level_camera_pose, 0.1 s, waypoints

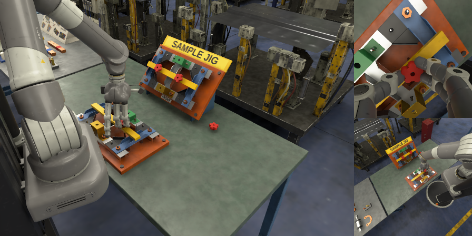R -223 699 908, -1 99 -14, -4 -14 -99, 27, tips 0 -27 175, 30 11 178, 0 23 178, -30 94 177. Base. Camera 812, 1 60 80, 100 -1 0
R444675477499599486496486401027t500500500i500500500m500500500r500500500 B500500500

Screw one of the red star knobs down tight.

R445675477495599487467486407013t500521492i500484493m500483493
